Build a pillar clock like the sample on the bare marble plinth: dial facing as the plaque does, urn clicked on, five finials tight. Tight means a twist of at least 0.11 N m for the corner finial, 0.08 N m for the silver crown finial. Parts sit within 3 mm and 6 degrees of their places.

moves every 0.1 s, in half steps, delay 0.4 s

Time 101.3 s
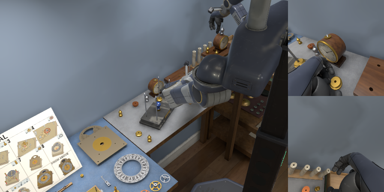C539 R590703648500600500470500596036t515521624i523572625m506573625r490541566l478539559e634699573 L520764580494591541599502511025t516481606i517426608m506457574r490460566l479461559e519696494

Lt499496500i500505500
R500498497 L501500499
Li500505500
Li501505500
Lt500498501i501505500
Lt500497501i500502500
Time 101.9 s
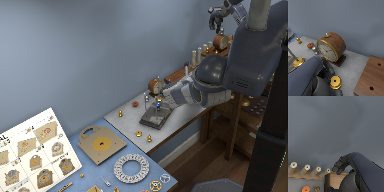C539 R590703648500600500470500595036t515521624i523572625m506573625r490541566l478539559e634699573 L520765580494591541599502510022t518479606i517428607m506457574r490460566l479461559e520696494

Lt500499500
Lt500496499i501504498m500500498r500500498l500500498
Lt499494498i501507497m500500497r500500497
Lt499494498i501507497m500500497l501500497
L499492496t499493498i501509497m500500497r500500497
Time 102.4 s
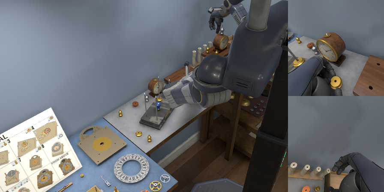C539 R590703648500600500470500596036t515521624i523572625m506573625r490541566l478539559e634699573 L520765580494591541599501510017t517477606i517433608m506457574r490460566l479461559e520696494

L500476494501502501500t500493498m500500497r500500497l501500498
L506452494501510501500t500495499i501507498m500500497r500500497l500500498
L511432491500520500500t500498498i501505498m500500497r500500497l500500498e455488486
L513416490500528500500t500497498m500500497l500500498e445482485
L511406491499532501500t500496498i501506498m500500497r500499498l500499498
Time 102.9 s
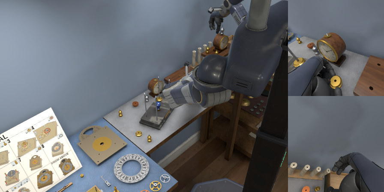C539 R590703648500600500470500596036t515521624i523572625m506573625r490541566l478539559e634699573 L520764580494591541599501510016t517475606i517433608m506457570r490460562l480461556e520696494

L506404494497536500500i501507497m500500497
L497406497497536500500t500495498i501508497m500499498r499499498l500499499
L490410493499536501500t500494497m500499498r499499498l500499499e446468478
L483416486500536500500t500493497i502509496l500499499e442466471
L477424475499536499500m500499499r500499499l500499499
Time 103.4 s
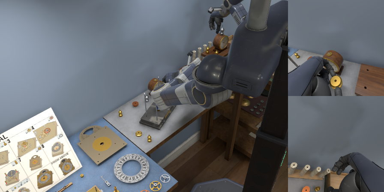C539 R590703648500600500470500595036t515521624i523572625m506573625r490541566l478539559e634699573 L523743579503591541599502487016t517475607i517433608m506456565r491460558l479460553e507693489

L470432462499536499500r500498499
L463442452501536499500
L457454441501538499500e445486413
L453468431501538499500e449486400
L448480424501536499500e461492389
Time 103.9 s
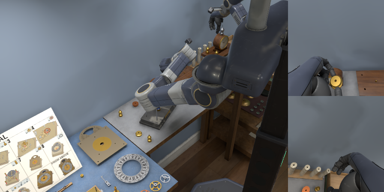C539 R590704648500600500470500595036t515521624i523572625m506573625r490541566l478539559e634699573 L519720575517592536589502454016t517475607i518433608m506455563r490458556l478459551e492686481

L447492420501536499500e473496384
L444500417501536499500e485492381
L441504414500536497500
L440506413499538499500
L443508416500536500500
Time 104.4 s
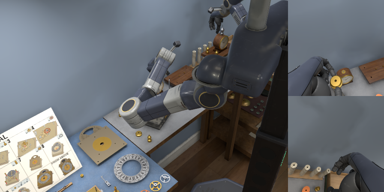C539 R590703648500600500470500595036t515521624i523572625m506573625r490541566l478539559e634699573 L506711557529591529567502426016t517475607i518433608m506455563r490457556l478458551e478683455

L447504423501532499500
L458508437499526499500
L474514458499518499500
L488514477500512500500e504502487
hold
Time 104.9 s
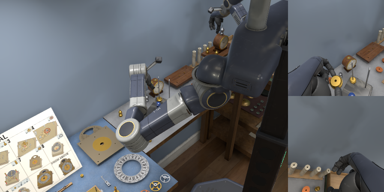C539 R590703648500600500470500595036t515521624i523572625m506573625r490541566l478539559e634699573 L491712534538591518539502408016t517475607i518433608m506455563r490457556l478458551e477681425

L500500497
hold
hold
L500502497
L499506499
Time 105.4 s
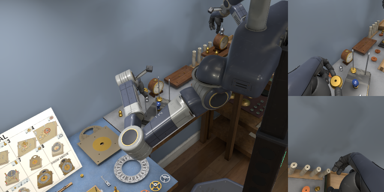C539 R590703648500600500470500596036t515521624i523572625m506573625r490541566l478539559e634699573 L486715526540590513527502404016t517475607i518433608m506455563r490457556l478458551e480681417

L499508499
L500508497
L500508497
L501508499
L501508499
L501508499
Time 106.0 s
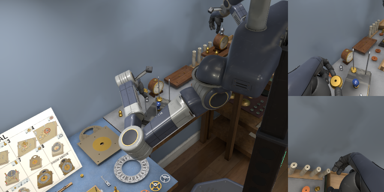C539 R590703648500600500470500595036t515521624i523572625m506573625r490541566l478539559e634699573 L485716526540591513527502404016t517475607i518433608m506455563r490457556l478458551e480682417

L500510497
L500514497
L501524499
L501532499
L500542497
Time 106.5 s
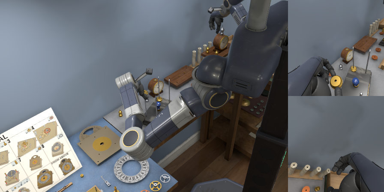C539 R590703648500600500470500595036t515521624i523572625m506573625r490541566l478539559e634699573 L485719526540591513527502404016t517475607i518433608m506455563r490457556l478458551e481683417

L500550497e513518501
L500558497i501508497e514520503
L500564497e516526504
L501564499t500494497e517528505
R500498497 L501562499t500497498i500505499e518526507
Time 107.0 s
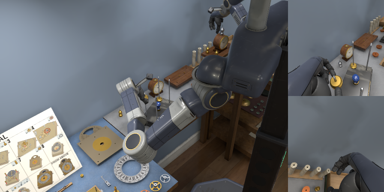C539 R590703648500600500470500595036t515521624i523572625m506573625r490541566l478539559e634699573 L485727526540591513527502404016t518475607i518433608m506455563r490457556l478458551e483688417

L501558499i500504499m500500501e517522508
L501552499r500500501l500500501
L500542497m500501502
L500532497r500501501
L501522499
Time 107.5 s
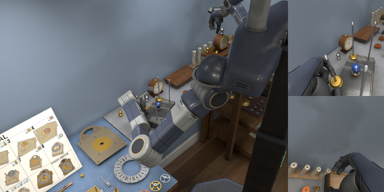C539 R590703648500600500470500596036t515521624i523572625m506573625r490541566l478539559e634699573 L485744526541590513527502404016t518475607i517433608m506455563r490457556l478458551e488694418

L501514499
Li501505498
L501504499i501506498
Lt499496498i501507497m500500499r500499499
Lt499495498i501508497l501500499
